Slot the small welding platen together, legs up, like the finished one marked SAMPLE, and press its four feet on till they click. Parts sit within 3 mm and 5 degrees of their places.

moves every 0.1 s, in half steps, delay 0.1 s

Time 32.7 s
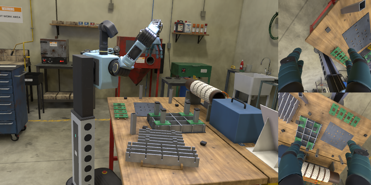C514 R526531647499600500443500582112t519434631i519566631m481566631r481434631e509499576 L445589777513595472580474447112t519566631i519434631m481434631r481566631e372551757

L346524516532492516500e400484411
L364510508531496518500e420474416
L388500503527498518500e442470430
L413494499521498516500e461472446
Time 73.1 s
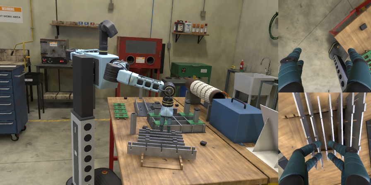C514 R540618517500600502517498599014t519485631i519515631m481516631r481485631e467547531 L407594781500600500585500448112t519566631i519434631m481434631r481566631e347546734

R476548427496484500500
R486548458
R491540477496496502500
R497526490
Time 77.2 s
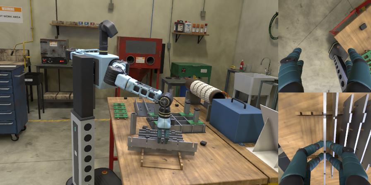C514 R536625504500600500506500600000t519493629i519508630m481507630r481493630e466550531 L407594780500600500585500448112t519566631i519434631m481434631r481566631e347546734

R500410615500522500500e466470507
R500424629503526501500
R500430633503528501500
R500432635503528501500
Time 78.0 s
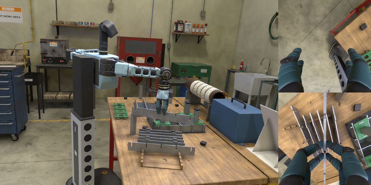C514 R536599541500600500532500595000t519493629i519508630m481507630r481493630e460540533 L407594781500600500585500448112t519566631i519434631m481434631r481566631e347546734

R499468647504530498500e547500495
R500474648502530499500e564502494
R499478647502530499500
R498480649503530501500
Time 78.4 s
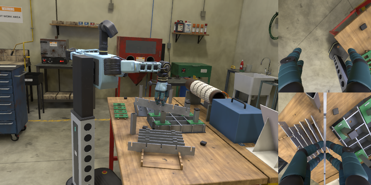C514 R536594564501600500548500588000t519493629i519508630m481507630r481493630e467539532 L407594781500600500585500448112t519566631i519434631m481434631r481566631e347546734

R498482649504530500500
R498486649504530500500
R498490649504530498500
R498492649504532498500
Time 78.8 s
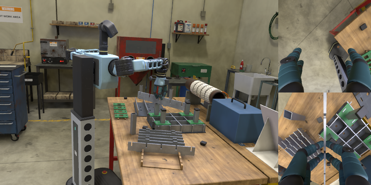C514 R537592588501600500562500579000t519493629i519508630m481507630r481493630e483539533 L407594781500600500585500448112t519566631i519434631m481434631r481566631e347546734

R498494649504532500500
R499496651504532500500
R499496651504530500500
R497496650504530498500e642576625
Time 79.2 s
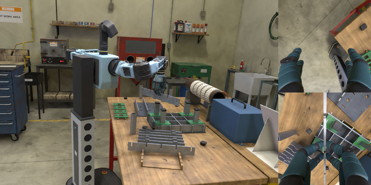C514 R537591611501600500575499567000t519493629i519508630m481507630r481493630e508546541 L407594781500600500585500448112t519566631i519434631m481434631r481566631e347546734

R497494650504530498500e623566636
R496494648502530499500e604554648
R496494648502530499500t500523486m500464471e585532650
R496494648502530499500e567504650
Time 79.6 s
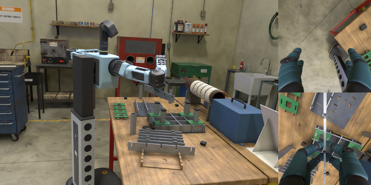C514 R537591635501600501585499553000t519493629i519508630m481507630r481493630e529557562 L408594781500600500585500448112t519566631i519434631m481434631r481566631e347546734

R496494648503532496500e551484644
R498494648503532496500e537472637
R498498645503530496500e524472637
R498514639503528496500e511480634
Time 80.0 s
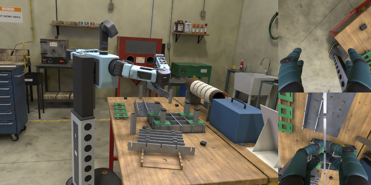C514 R537592659501600500593499538000t519493629i519508630m481507630r481493630e539557586 L407594781500600500585500448112t519566631i519434631m481434631r481566631e347546734

R498536630503528496500e501496622
R500568611503524496500e493518601
R499594591504520498500e488536581
R501614575504516498500e485546565
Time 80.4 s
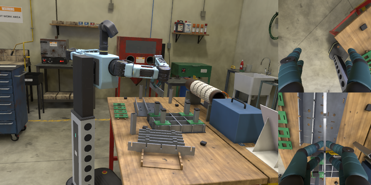C514 R537597681502600499597498523000t519493629i519508630m481507630r481493630e540556606 L407594781500600500585500448112t519566631i519434631m481434631r481566631e347546734

R501620566504514498500e481548562
R502620559503512496500
R501614553503512496500
R501600539
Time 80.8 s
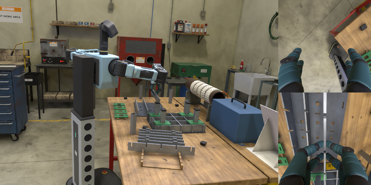C514 R537616694502600499599498514000t519493629i519508630m481507630r481493630e537564617 L407594781500600500585500448112t519566631i519434631m481434631r481566631e347546734

R500582524
R501562511502502499500
R501544502
R499524498
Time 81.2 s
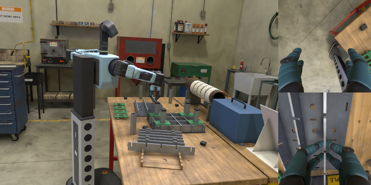C514 R537631699503600500599497510000t519493629i519508630m481507630r481493630e534570623 L407594781500600500585500448112t519566631i519434631m481434631r481566631e347546734

R501510497
hold
hold
hold
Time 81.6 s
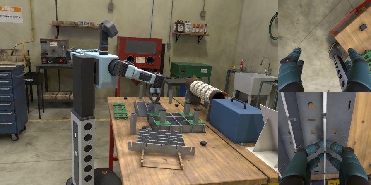C514 R538635700503600500599497510000t519493629i519508630m481507630r481493630e533572623 L407594781500600500585500448112t519566631i519434631m481434631r481566631e347546734

hold
R498494496
hold
R497492495
R497492493
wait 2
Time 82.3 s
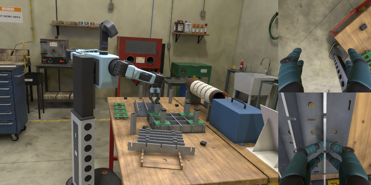C514 R537635699503600500599497510000t519493629i519508630m481507630r481493630e533572623 L407594781500600500585500448112t519566631i519434631m481434631r481566631e347546734

hold
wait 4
R503500496
R505504496499500503500
R505508496
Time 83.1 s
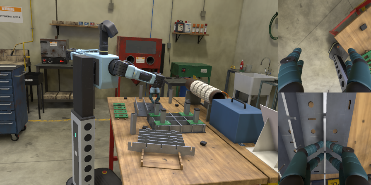C514 R538635699503600500599497510000t519493629i519508630m481507630r481493630e534572622 L407594781500600500585500448112t519566631i519434631m481434631r481566631e347546734

R503508496
R500508496
R500506496
R496504497
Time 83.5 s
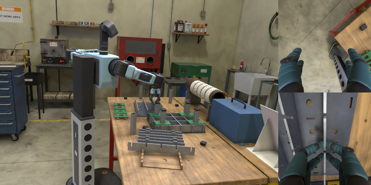C514 R538638699502600499599499510000t519493629i519508630m481507630r481493630e533573623 L407594781500600500585500448112t519566631i519434631m481434631r481566631e347546734

R496500495
R494498496
R494498496
R494496496m500463470r500537471
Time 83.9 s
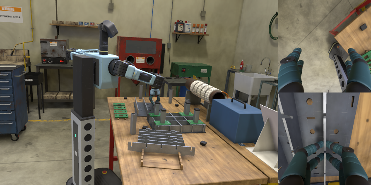C514 R538639699502600499599498510000t519493630i519508630m481507630r481493630e533573623 L407594781500600500585500448112t519566631i519434631m481434631r481566631e347546734

hold
R498498496
R501500497
R504500498
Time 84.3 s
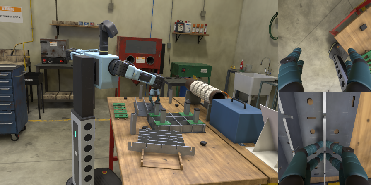C514 R537639699502600499599498510000t519493630i519508630m481507630r481493630e533574623 L407594781500600500585500448112t519566631i519434631m481434631r481566631e347546734

R504500498
hold
hold
hold
R499498498t500512495i500480489m500479488r500521488
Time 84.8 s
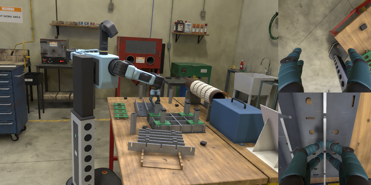C514 R538640699502600499599499510000t519493630i519508630m481507630r481493630e533574623 L407594781500600500585500448112t519566631i519434631m481434631r481566631e347546734

Rt500499500i500501500m500500501r500499500
R499496498t500498500i500502500m500502500r500498500
R499494498t500496500i500504500m500504500r500496500
R498482496t500497499i500503499m500504499
R499464494i500503500r500497500
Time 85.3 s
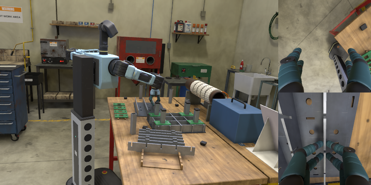C514 R538639699502600500599498510005t519490630i519511630m481511631r481489631e533574623 L407594781500600500585500448112t519566631i519434631m481434631r481566631e347546734

R500438482500498500500t500498500m500503500r500497500
R500416467500494500500t500497501i500502501m500503500r500497500
R498412435500486500500i500502501m500502501
R498420403500478500500t500498501i500502501r500498500
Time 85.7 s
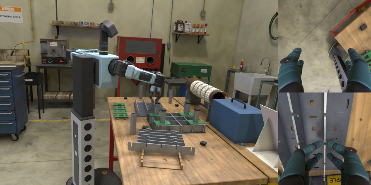C514 R538629696502600500599498512010t519487630i519513630m481514630r481486631e535571620 L407594781500600500585500448112t519566631i519434631m481434631r481566631e347546734

R498430377498474501500t500498501
R500436365498472501500m500501500e520468375
R498438361496472502500i500501500e510466373
R498440361496470502500e499464369
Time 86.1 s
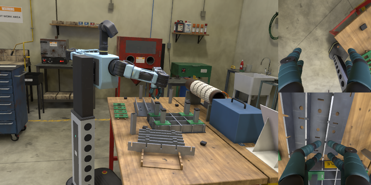C514 R538618678503600501597497525014t519485631i519515631m481515631r481485631e539566603 L407594781500600500585500448112t519566631i519434631m481434631r481566631e347546734

R497442360497470504500
R497442360497470504500
R497442360496470502500
R497444360496470502500
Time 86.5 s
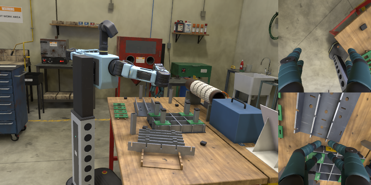C514 R537608656502600501591498541015t519484631i519515631m481516631r481485631e538561582 L407594781500600500585500448112t519566631i519434631m481434631r481566631e347546734

R498456357498470501500
R496468353498470501500
R497482351498468501500
R496492349496468502500
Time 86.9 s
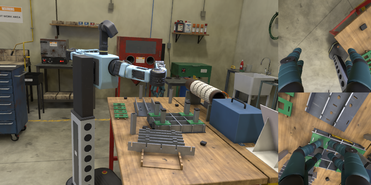C514 R537601634502600502583497556015t519484631i519515631m481516631r481485631e528555560 L407594781500600500585500448112t519566631i519434631m481434631r481566631e347546734

R496498349496468502500
R496500349496468502500
R497500351498468501500e350466419
R496500349498468501500e352472440
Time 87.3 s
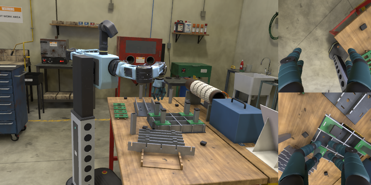C514 R537601610502600501572498570015t519484631i519515631m481516631r481485631e508548541 L407594781500600500585500448112t519566631i519434631m481434631r481566631e347546734

R496502349498468501500e354482455
R496506349498468501500
R497516351498468501500
R498526352498468501500
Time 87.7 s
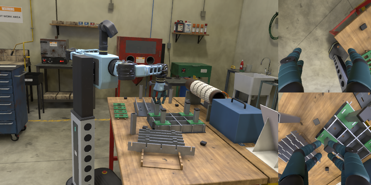C514 R536601586501600502558498581015t519484631i519515631m481516631r481485631e484545532 L407594781500600500585500448112t519566631i519434631m481434631r481566631e347546734

R496534353496468502500
R497540355496470502500e423496501
R497542355496470500500e440502504
R499542354497470499500e451508504
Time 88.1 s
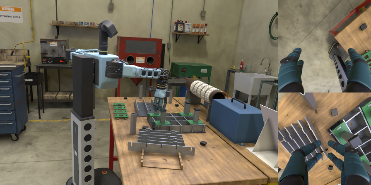C514 R536607563500600502543498590015t519484631i519515631m481516631r481485631e468543531 L407594781500600500585500448112t519566631i519434631m481434631r481566631e347546734

R498542352497468499500
R498542352497468499500
R497542355497470499500
R498542357497470499500
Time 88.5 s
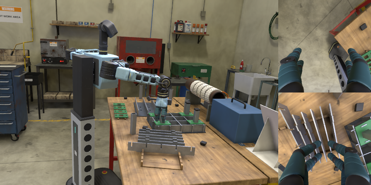C514 R536614537500600502525498597015t519484631i519515631m481516631r481485631e461544532 L407594781500600500585500448112t519566631i519434631m481434631r481566631e347546734

R498542361496470500500
R497542373496472500500e518520496
R497546397496478500500e518524496
R497548424497484499500
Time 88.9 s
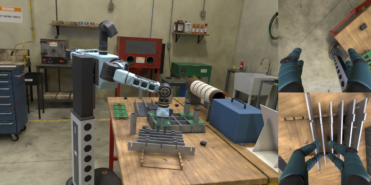C514 R535620519500600502511498599015t519484631i519515631m481516631r481485631e462546532 L407594781500600500585500448112t519566631i519434631m481434631r481566631e347546734

R500546453
R499540474497494499500
R501526488
R500514496
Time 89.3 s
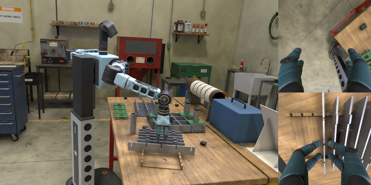C514 R535627511500600501505499600015t519484631i519515631m481516631r481485631e465550531 L407594781500600500585500448112t519566631i519434631m481434631r481566631e347546734

R499504498498500501500
hold
hold
R500500500
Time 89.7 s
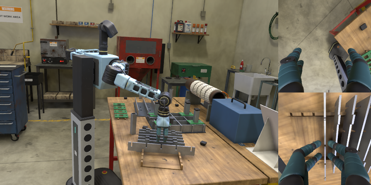C514 R535628511500600501505499600015t519484631i519515631m481516631r481485631e465550531 L407594781500600500585500448112t519566631i519434631m481434631r481566631e347546734

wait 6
R502502504
hold
hold
hold
hold
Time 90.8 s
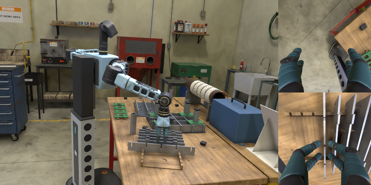C514 R535629511500600500505500600015t519484631i519515631m481516631r481485631e466550531 L407594781500600500585500448112t519566631i519434631m481434631r481566631e347546734

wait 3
R501512502
R503524501
R503534501
R503538501t500505500i500495500m500495500r500504500
R501536502
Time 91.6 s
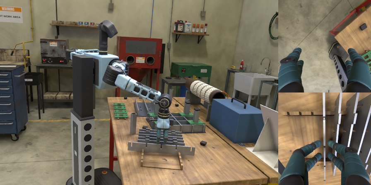C514 R536632511500600501505499600015t519484631i519515631m481516631r481485631e467551531 L407594781500600500585500448112t519566631i519434631m481434631r481566631e347546734

R501532502t500505500m500495500
R500522500t500505500i500495500m500495500r500504500
Rt500505500i500495500m500495500r500504500
Rt500501500i500495500m500495500r500504500
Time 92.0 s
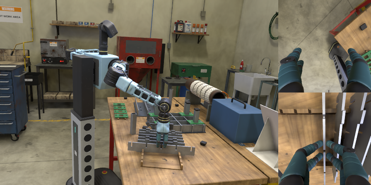C514 R536637511500600501505499600004t519490631i519510631m481510631r481489631e468553531 L407594781500600500585500448112t519566631i519434631m481434631r481566631e347546734

Rt500499499i500500499m500500499r500504500
Rt500512494i500485492m500485492r500514493
Rt500523488i500471481m500471481r500528482
Rt500529482i500462470m500461470r500537470
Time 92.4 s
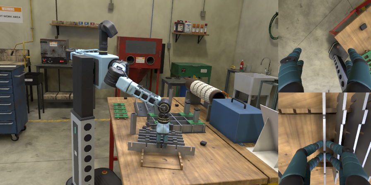C514 R536638511500600500505500600000t519492631i519508631m481508631r481492631e468553531 L407594781500600500585500448112t519566631i519434631m481434631r481566631e347546734

Rr500536472
Rt500526483
R501496502
R501480502
R501458502
R500424504
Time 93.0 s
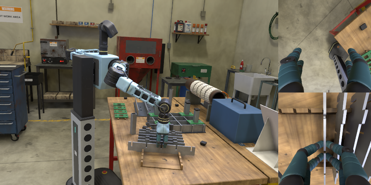C514 R536637511500600501505499600000t519493630i519507630m481507630r481493630e468553531 L407594781500600500585500448112t519566631i519434631m481434631r481566631e347546734

R498396514499502498500e470470503
R499374536499508498500e467464505
R503370563500514500500e469464506
R508384591500520500500
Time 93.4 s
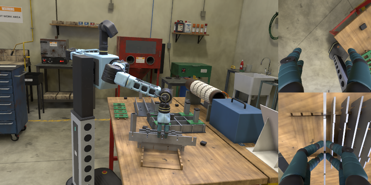C514 R536621514501600500507500600000t519493630i519508630m481507630r481493630e464548531 L407594781500600500585500448112t519566631i519434631m481434631r481566631e347546734

R512404614501524502500
R513418629501526502500
R514424635503528501500
R513428638502530499500
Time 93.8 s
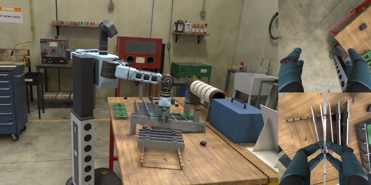C514 R538606531500600499520500598000t519493630i519508630m481507630r481493630e462543532 L407594781500600500585500448112t519566631i519434631m481434631r481566631e347546734

R511432639502530499500e530490499
R511444643503530501500e545498496
R513456647503530501500
R514466651504532500500
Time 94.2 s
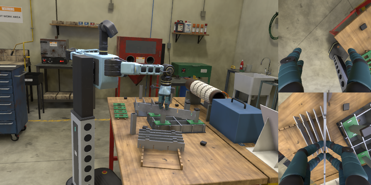C514 R540596554500600499536500593000t519493630i519508630m481507630r481493630e466540532 L407594781500600500585500448112t519566631i519434631m481434631r481566631e347546734

R515470652504532498500
R515476652504534498500
R514480653502532499500
R514486653503532501500
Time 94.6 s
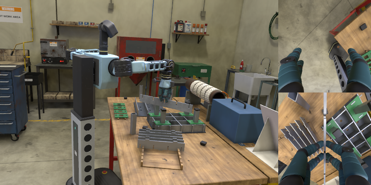C514 R543592577501600500552500585000t519493630i519508630m481507630r481493630e479540532 L407594781500600500585500448112t519566631i519434631m481434631r481566631e347546734

R514490653504532500500
R514494653504534498500
R514494653504534498500
R512496654504534498500
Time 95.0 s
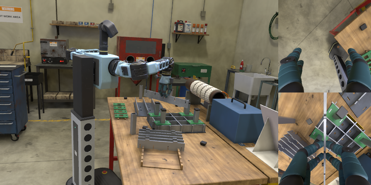C514 R546592601501600500567500575000t519493630i519508630m481507630r481493630e500544537 L407594781500600500585500448112t519566631i519434631m481434631r481566631e347546734

R514496653504532498500
R512496654504532498500e621556619
R512494654502532499500e608550632
R511494652502532499500e592536640
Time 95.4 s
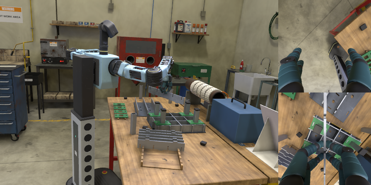C514 R549592626501600500579499561000t519493630i519508630m481507630r481493630e522553553 L408594781500600500585500448112t519566631i519434631m481434631r481566631e347546734

R511494652502532499500e576528645
R511494652503532496500e559520642
R511494652503534496500t500525484i500462470r500536471e547498644
R513494651503534496500e533488644
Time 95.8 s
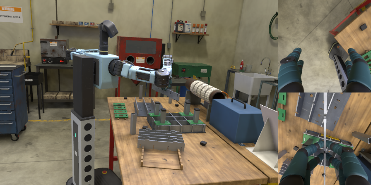C514 R552592650501600500589499546000t519493630i519508630m481507630r481493630e536559575 L407594781500600500585500448112t519566631i519434631m481434631r481566631e347546734

R514496649501532497500e520486643
R513506647503532496500e507492645
R512522641503530496500e496496639
R510556622503526496500e487508613
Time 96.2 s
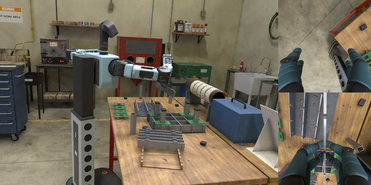C514 R554593675501600500596499529000t519493630i519507630m481507630r481493630e540557599 L407594781500600500585500448112t519566631i519434631m481434631r481566631e347546734

R509586598503522496500
R509612578503518496500
R507624565503516496500
R506626559503514496500
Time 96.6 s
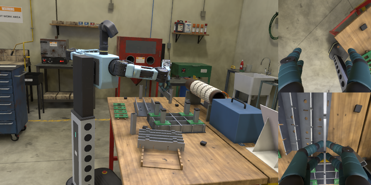C514 R556607692502600499599499517000t519493630i519507630m481507630r481493630e538560616 L407594781500600500585500448112t519566631i519434631m481434631r481566631e347546734

R505622553503512496500
R505606538
R502588523501504497500
R503566510
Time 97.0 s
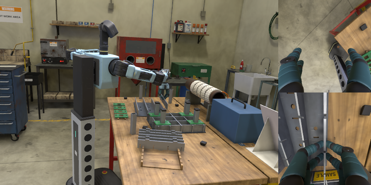C514 R557629701502600500599498510000t519493630i519507630m481507630r481493630e532570627 L407594782500600500585500448112t519566631i519434631m481434631r481566631e347546734

R501546502
R501526497
hold
hold
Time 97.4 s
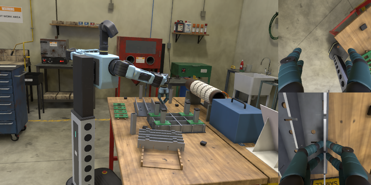C514 R557635701502600500600498510000t519493630i519507630m481507630r481493630e531572629 L407594781500600500585500448112t519566631i519434631m481434631r481566631e347546734

hold
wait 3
R497492495
Rt500525485
hold
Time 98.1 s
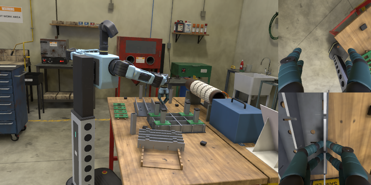C514 R557635701503600500599497510000t519493630i519507630m481507630r481493630e531572629 L407594781500600500585500448112t519566631i519434631m481434631r481566631e347546734

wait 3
R498494496
hold
hold
R499502494
R499510494
R499514494
R497510495
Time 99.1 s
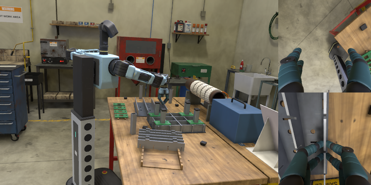C514 R557636701503600500599497510000t519493630i519507630m481507630r481493630e531573628 L407594781500600500585500448112t519566631i519434631m481434631r481566631e347546734

R496504495
R494500496
R494498496
R494496496
